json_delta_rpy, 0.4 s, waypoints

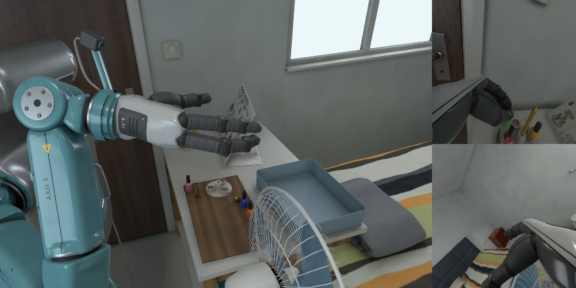R 520 -299 641, 86 48 -18, 48 -87 -6, 96, tips 15 -12 123, 21 106 124, 4 106 125. L 278 766 184, 72 30 -62, 39 -92 0, 9, tips 15 -35 124, 23 -59 125, 6 -59 125. Base. Camera 507 -663 805, 0 87 -50, 100 -3 -5

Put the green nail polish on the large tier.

{"right": {"position": {"x": 0.1, "y": -0.1, "z": -0.2}}, "left": {"position": {"x": 29.9, "y": 42.9, "z": -40.6}, "rotation": {"roll": -0.1, "pitch": 0.0, "yaw": 2.3}, "grip": 0.00, "thumb": {"thumb_x": 1.1, "thumb_y": -12.8, "thumb_z": -4.2}, "index": {"index_x": -0.6, "index_y": 6.0, "index_z": -1.9}, "middle": {"middle_x": -0.4, "middle_y": 6.1, "middle_z": -2.6}}, "base": {"forward": -0.2, "left": -0.1, "turn_left": 0.0}}
